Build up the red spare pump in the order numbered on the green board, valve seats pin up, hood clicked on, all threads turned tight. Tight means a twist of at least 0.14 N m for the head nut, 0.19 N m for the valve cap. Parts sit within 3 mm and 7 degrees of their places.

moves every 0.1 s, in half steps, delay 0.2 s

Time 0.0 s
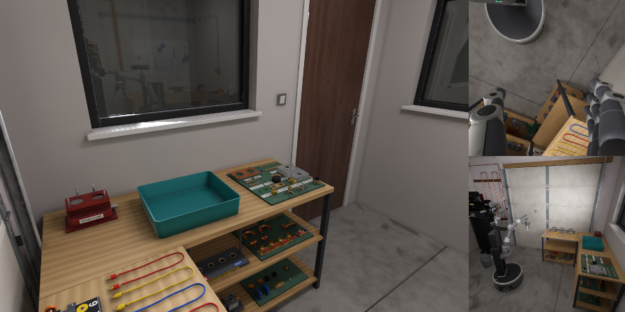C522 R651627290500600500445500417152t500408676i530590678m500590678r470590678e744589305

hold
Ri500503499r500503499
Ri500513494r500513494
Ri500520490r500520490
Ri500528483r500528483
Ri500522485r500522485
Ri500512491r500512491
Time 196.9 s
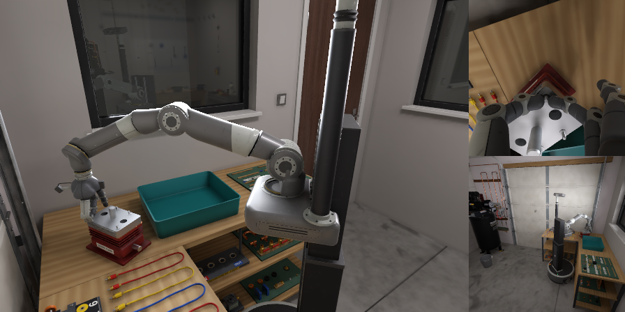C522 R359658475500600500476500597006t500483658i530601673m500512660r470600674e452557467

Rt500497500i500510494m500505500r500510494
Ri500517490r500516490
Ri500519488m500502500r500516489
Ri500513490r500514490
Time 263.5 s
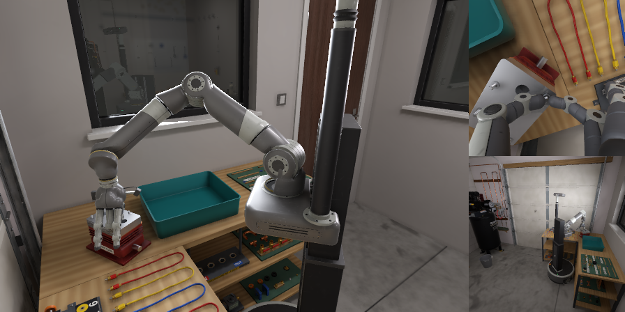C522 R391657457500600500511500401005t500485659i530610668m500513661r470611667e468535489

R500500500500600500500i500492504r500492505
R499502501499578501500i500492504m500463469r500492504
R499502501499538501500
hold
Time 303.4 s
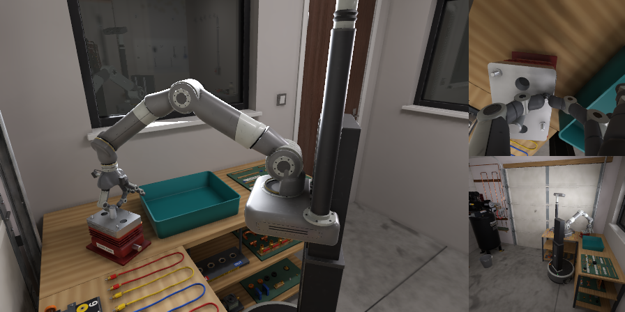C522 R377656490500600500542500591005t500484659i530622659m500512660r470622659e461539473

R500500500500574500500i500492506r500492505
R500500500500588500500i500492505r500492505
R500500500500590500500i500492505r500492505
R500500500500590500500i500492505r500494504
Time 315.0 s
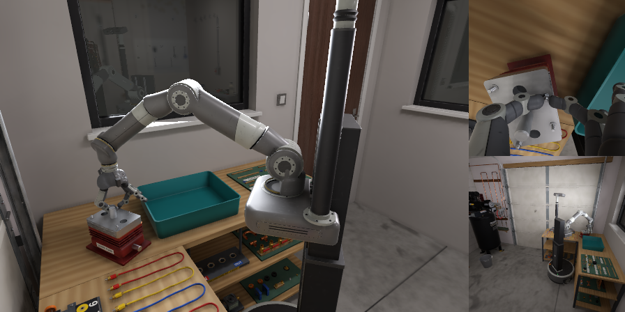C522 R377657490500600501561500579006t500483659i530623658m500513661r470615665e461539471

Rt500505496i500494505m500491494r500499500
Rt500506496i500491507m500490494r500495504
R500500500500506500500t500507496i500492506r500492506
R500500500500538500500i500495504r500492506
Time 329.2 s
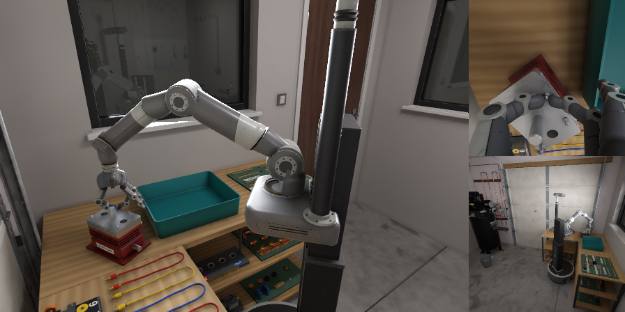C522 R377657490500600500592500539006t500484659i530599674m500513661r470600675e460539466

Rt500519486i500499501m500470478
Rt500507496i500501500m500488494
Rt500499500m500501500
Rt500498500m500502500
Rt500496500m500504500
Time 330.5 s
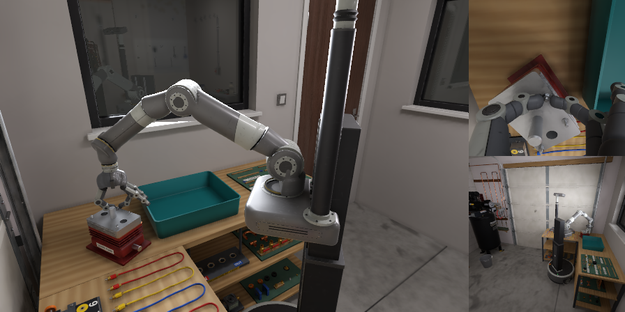C522 R377657490500600500588500547007t500483659i530621660m500514660r470621659e460539468

R500500500t500513491i500493506m500480486r500497503
Rt500521485m500469475r500493506
Rt500523483i500492506m500466471r500493506
Rt500524483i500492506m500464471r500492506
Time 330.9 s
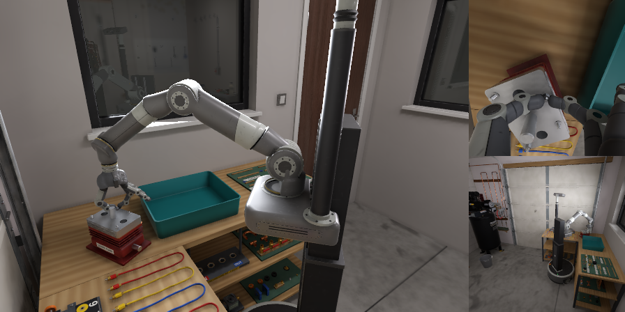C522 R377657490500600500579500561005t500484658i530623659m500512661r470624658e461539469

Ri500492506r500492506
Ri500492505r500492506
R500500500500506500500i500492505m500464470r500492505
R500500500500534500500i500492505r500492505
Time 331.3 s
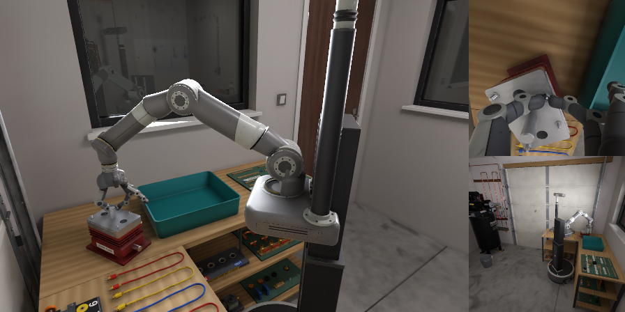C522 R377657490500600500579500562005t500484659i530613666m500512661r470614665e461539469

R501500499500566500500i500492505r500492505
R501502499500578500500t500524482i500492505r500492505
R500502500500574500500
R500502500499546499500
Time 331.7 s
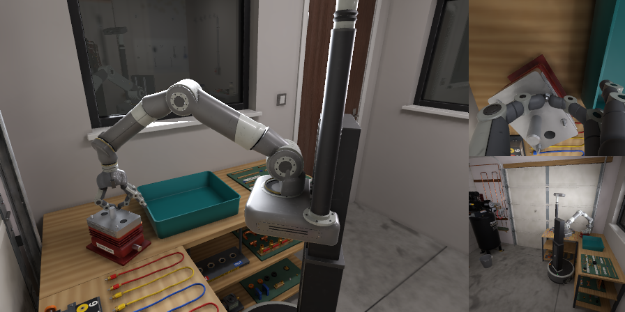C522 R377657490500600500592500540006t500484659i530603672m500513662r470605672e460539467

R500502500501516499500
Ri500500499m500463469
R500502500500500500500
Rt500520486i500501499m500470478
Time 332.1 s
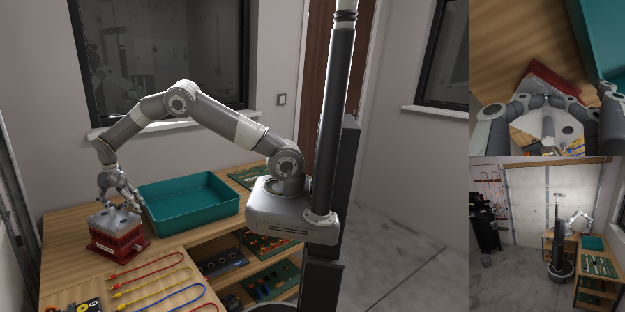C522 R377657490500600500600500505006t500484660i530598676m500513662r470599675e460540463

Rt500507496i500501500m500488494
Rt500499500i500500501m500501500
Rt500498500m500502500
Rt500496500m500504500
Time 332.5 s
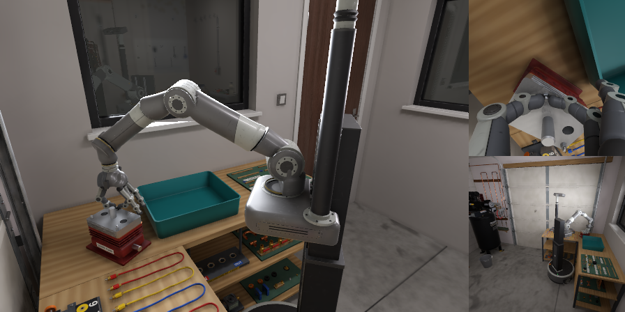C522 R377657490500600500600500505006t500483660i530599675m500513662r470599675e460539463

Rt500495500m500505500
Rt500496499i500513492m500505499r500512492
Rt500498499i500514491m500503499r500519488
Rt500500499i500520486m500501499r500519487
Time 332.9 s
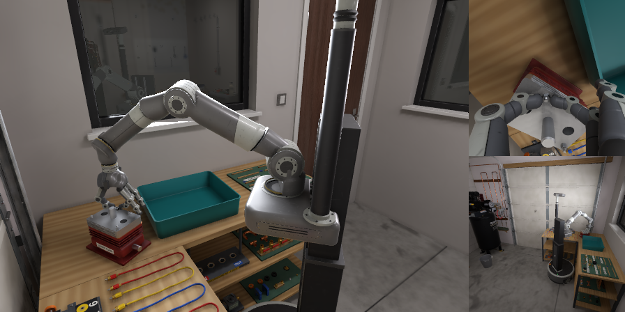C522 R377657490500600500600500505014t500480660i530598676m500517661r470599675e460540463

Rt500501499i500514490r500514490
R503496503i500512491
R515480511500498500500
R533468525500494500500t500499500i500503497m500501500r500505496
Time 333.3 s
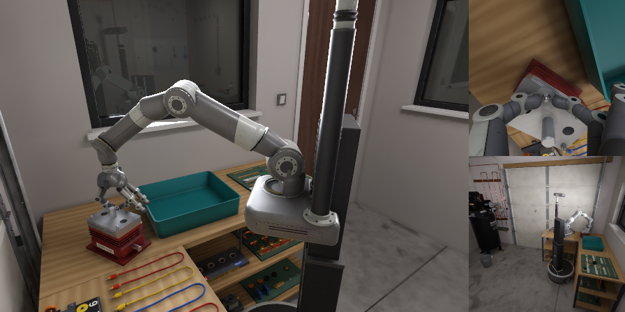C522 R377657490500600500600500505016t500479658i530620661m500518660r470618663e460540463

R557476543500488500500i500502498r500505496
R576494558500484500500
R583504563499482499500i500504497e539460541
R583506563499482499500e538464543
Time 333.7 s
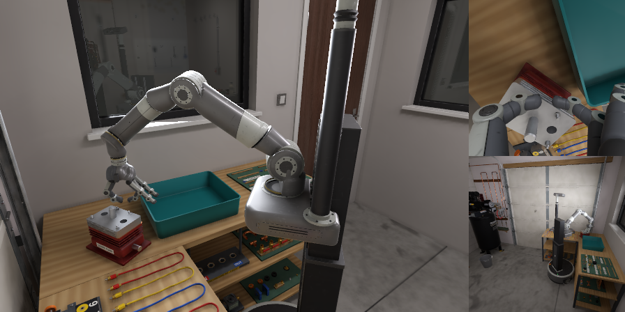C522 R387652497499600500599500512017t500479658i530622659m500519660r470624658e464533466

R583506563501482499500i500502498r500502498e537468539
R581504562501482499500e538470536
R583504563499482499500e536474538
R583506563499482499500r500503497e536478538
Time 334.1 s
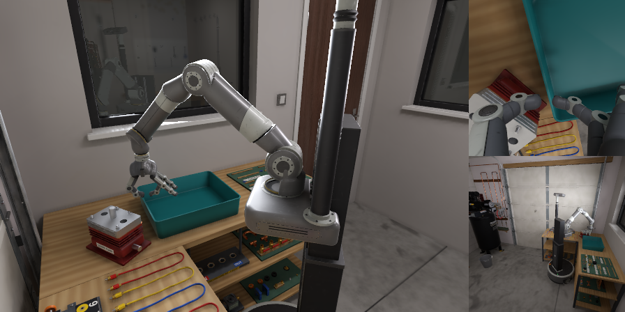C522 R405654512500600501597500526018t500478658i530625657m500519660r470623659e473524475

R584506565500482500500
R583504563501482499500
R583504563501482499500
R583506563499482499500
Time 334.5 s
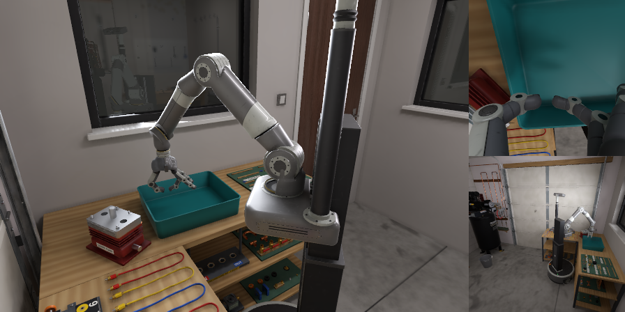C522 R424655526499600500592501540018t500478658i530625657m500519660r470623659e482518483

R581506564499484499500
R581506564500484500500
R583504563500482500500
R584504562501482499500
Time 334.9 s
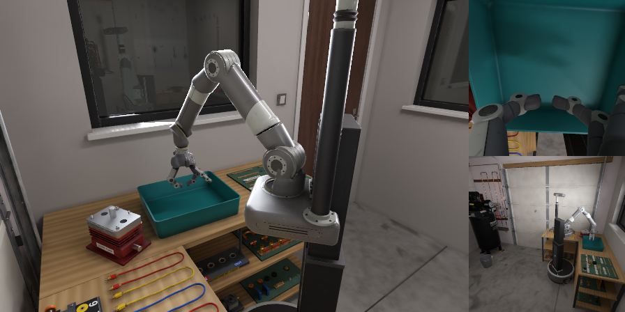C522 R442656541500600500585500552018t500478658i530625657m500519660r470623659e490516492

R583506563501482499500
R581506562500482500500
R583504563500482500500e546502542
R584504565501484499500e546504542
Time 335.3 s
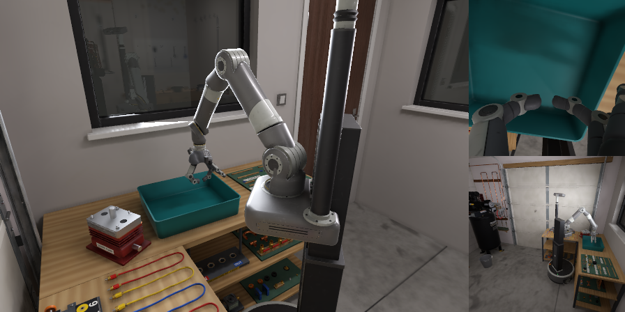C522 R460657555500600500577500564018t500478658i530625657m500519660r470623659e499515500

R583506563501484499500e540506539
R581506562500482500500
R583506563500482500500
R583506563500482500500
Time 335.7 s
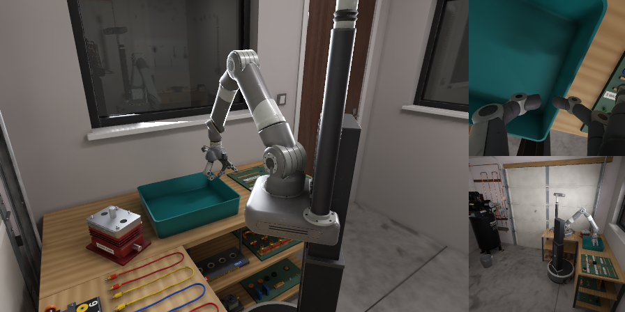C522 R479658569500600500567500574018t500478658i530625657m500519660r470622659e508515510

R581512562500482500500
R580516563501484499500
R581522562501484499500
R581524562500482500500
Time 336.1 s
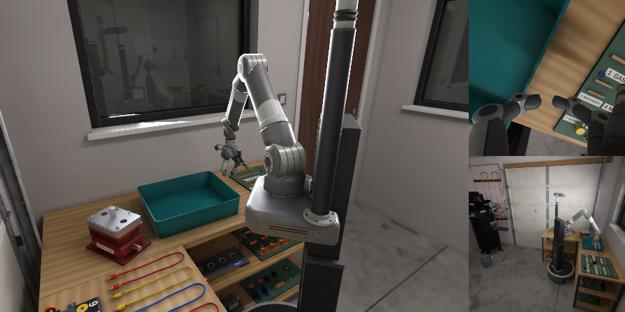C522 R497661583500600500556500583018t500478658i530625657m500519660r470622659e518518519

R580524560500482500500
R578524561500484500500
R580526560503484500500
R581526562503484500500e554542537
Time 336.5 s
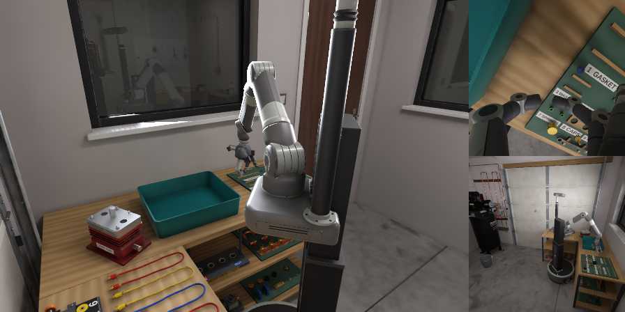C522 R515666597500600499544501590018t500478658i530625657m500519660r470622659e527525528

R580524560501482499500
R580524560501482499500
R570524555501484501500
R562520549501488501500
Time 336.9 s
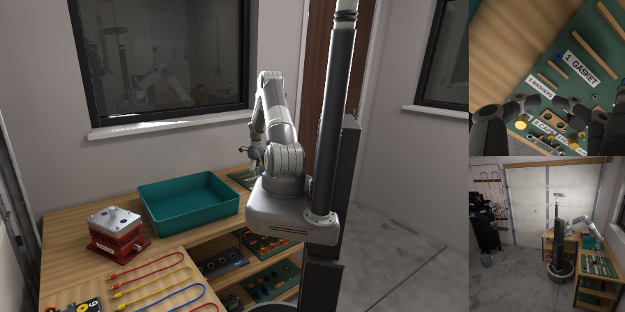C522 R534672611500600500531500595018t500478658i530625657m500519660r470622659e539535537

R550514538501490499500
R535510525501492499500
R516506512
hold
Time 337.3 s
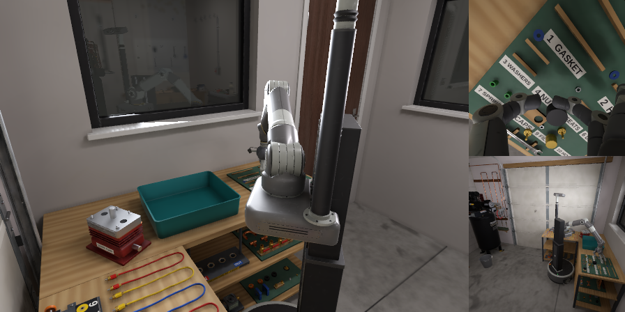C522 R546676622500600499522501598018t500478658i530625657m500519660r470622659e547545543

R500500500
hold
R501498504500498500500
R506498524500486500500
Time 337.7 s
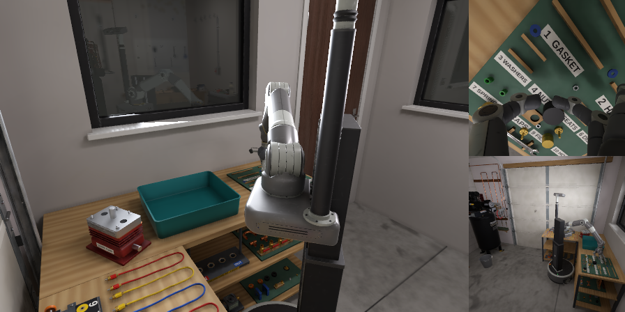C522 R548676623500600500521500598018t500478658i530625657m500519660r470622659e548547544

R510500547500472500500
R512502559500466500500
R512502559500466500500
R511500552501470499500
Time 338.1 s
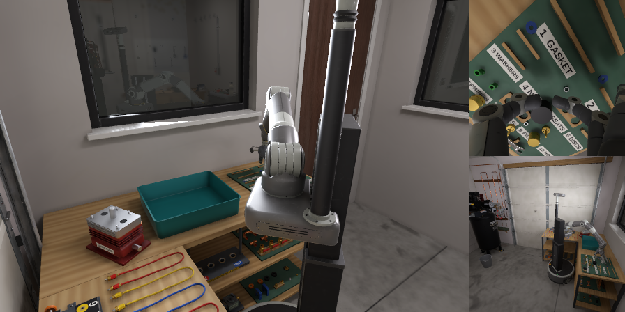C522 R549676630500600500507500600018t500478658i530625657m500519660r470622659e549552546

R510500542503476500500
R504500523501486501500
hold
R500498500
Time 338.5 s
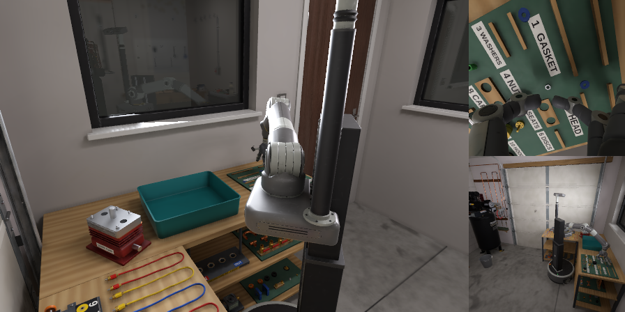C522 R551676640500600500486500599018t500478658i530625657m500519660r470622659e550565550

hold
R500504500
R500528500
R500552500500502500500
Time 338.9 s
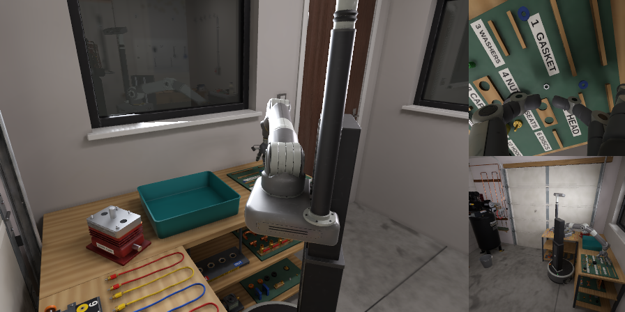C522 R551676641499600500485500599018t500478658i530625657m500519660r470622659e551566551

R500558500
R501548501
R500534500
R500522500
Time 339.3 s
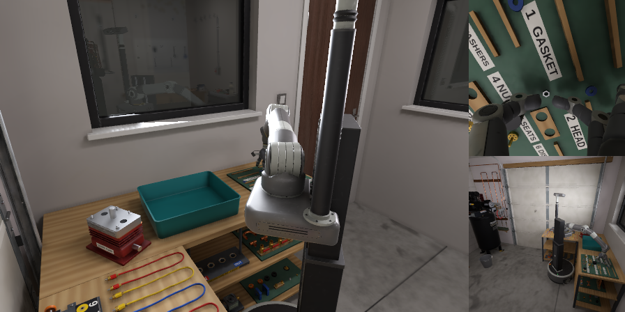C522 R551687641499600499486500599018t500478658i530625657m500519660r470622659e551572552

R500510500
hold
hold
Rt500504500m500496500r500502498
Rt500505500m500495500
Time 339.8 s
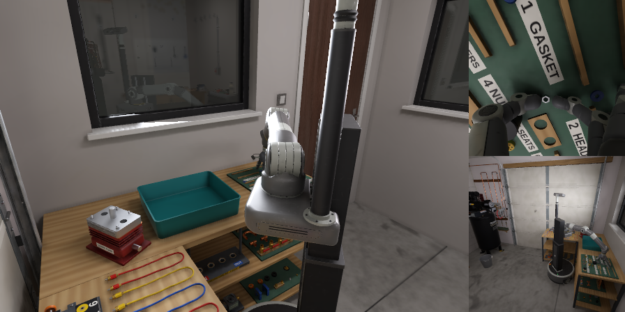C522 R551691641499600500486500599017t500478658i530625657m500519660r470622659e550576553

Rm500495500
Rt500504500m500495500
Rt500503500m500495500
Rt500499499i500499501m500498499
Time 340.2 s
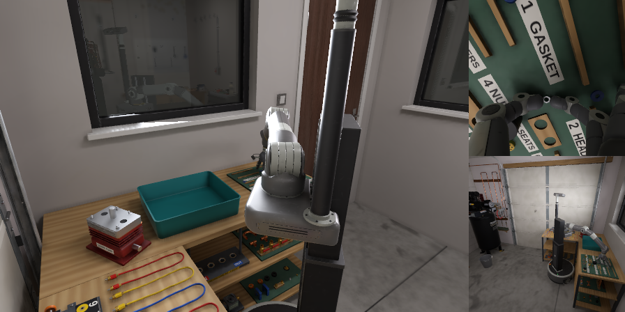C522 R552691641499600500486500599008t500483658i530625657m500515660r470622660e551576553

Rt500501498i500494505m500496497r500499501
Ri500493506r500495504
Rt500503499i500493506m500496498r500493505
Ri500492506r500492506
Ri500492506r500492506
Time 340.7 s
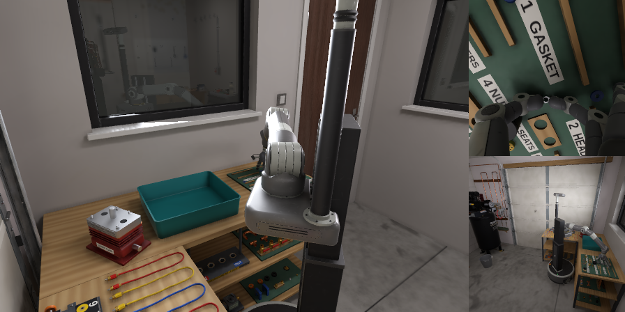C522 R552691641499600500486500599007t500482657i530620661m500513659r470620661e551576553

Ri500492506r500492506
Ri500492505r500492506
Ri500492505m500496499
R499500496i500492505r500493505
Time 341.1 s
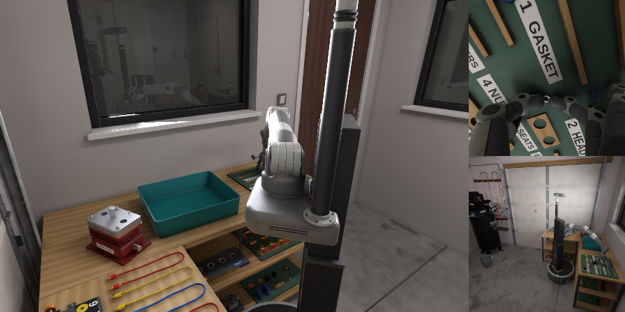C522 R552690641499600501486498599006t500483657i530615665m500513659r470616665e551575553

R500494494t500503499i500492505r500494504
R500486494i500492505
R499478496i500492505m500496498r500496502
R489460491499498499500i500493504r500496502
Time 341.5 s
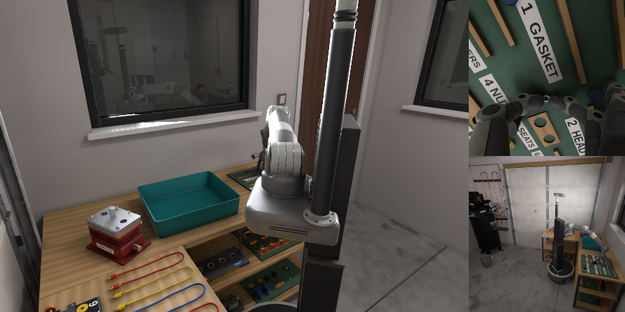C522 R552689641499600501486499599006t500483658i530609669m500512660r470611668e551574553

R479444479499496499500r500496502
R457444458499490499500r500494503e490418480
R437458438499486499500
R430466431499484501500r500495502
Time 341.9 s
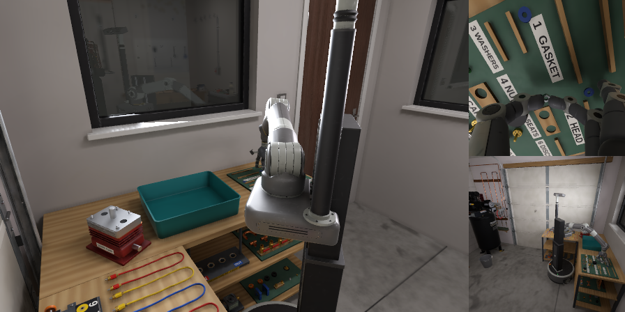C522 R548680637500600501483499599006t500483658i530601673m500512660r470606671e550565551

R426466429499484501500
R429466429497484500500
R429466429497484500500
R428468431499484501500
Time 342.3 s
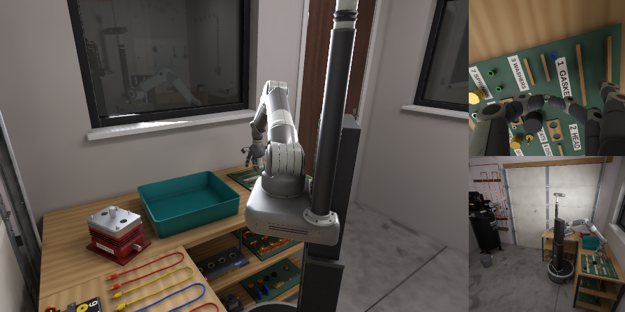C522 R532672622500600501471499596006t500483658i530601674m500512660r470600673e545546544

R429466429500484500500
R430466431499484499500
R429466432497484500500e478456463
R429468432497486500500e481460463
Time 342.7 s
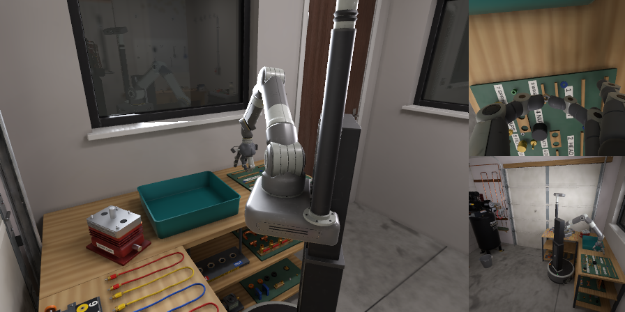C522 R517664606500600501459499591006t500483658i530601674m500512660r470600673e539532535

R430468431499486501500
R429472429499484501500
R428476428499482499500
R426482429499484499500
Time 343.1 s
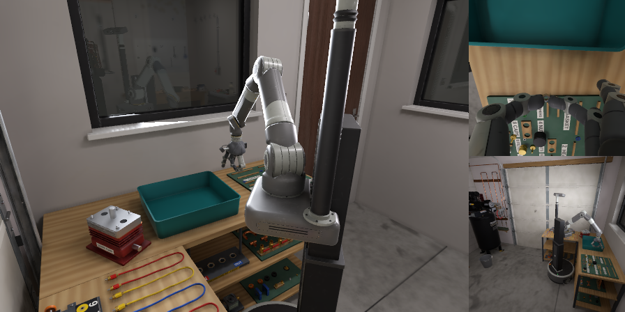C522 R501657590500600501449499586006t500483658i530601674m500512660r470600673e533522526

R425488428499484501500
R424492426499482501500
R426494426499484499500
R425492428499484499500
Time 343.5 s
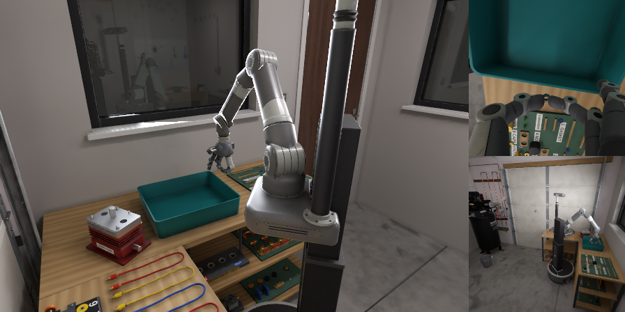C522 R484654574500600500438499578006t500483658i530601674m500512660r470600673e527515517

R425492428499482501500
R426492429499484501500e477492480
R426492426499484501500
R426494426499484501500
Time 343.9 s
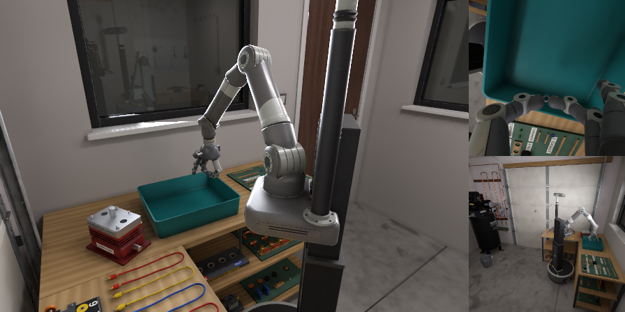C522 R468652557500600500428500569006t500483658i530601674m500512660r470600673e519512511

R424492426500484500500
R425492428500482500500
R426492429499482501500
R425492428499484501500
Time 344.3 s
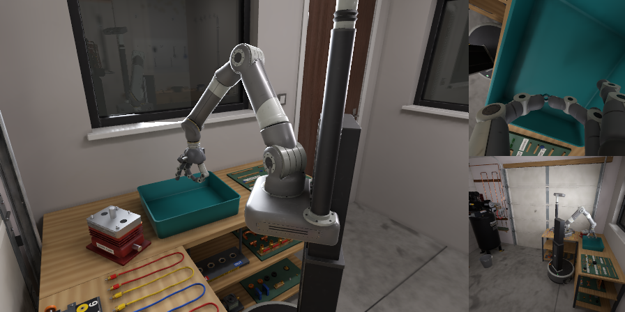C522 R451650540500600500420500560006t500483658i530601674m500512660r470600673e512511506

R426492426500484500500
R426494426500482500500
R425492428500484500500e464512487
R425492428499484501500
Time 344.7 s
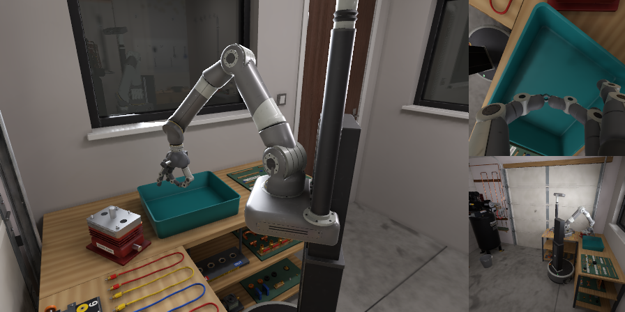C522 R434648524500600500412500548006t500483658i530601674m500512660r470600673e504512501

R426492426499482501500
R426494426500482500500
R425492428501484501500
R425494428501484501500
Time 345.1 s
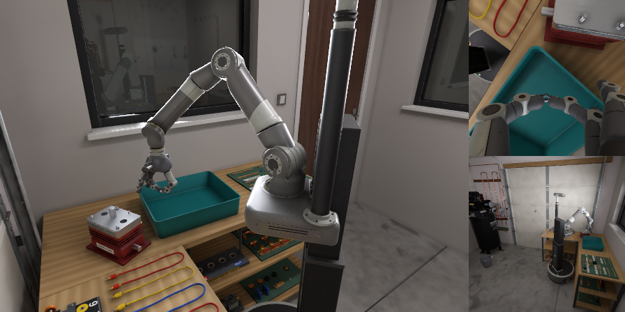C522 R418647507500600500407500536006t500483658i530601674m500512660r470600673e495515497

R428496428499484501500
R433502434499484501500
R441506443500486500500
R455504455501490501500
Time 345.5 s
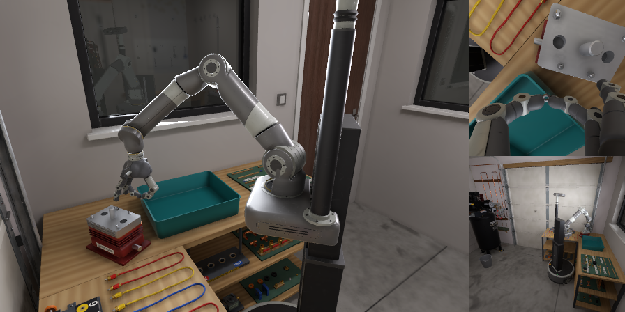C522 R400646489500600500403500523006t500483658i530601674m500512660r470600673e482522491

R466504468500492503500
R484502485
hold
hold
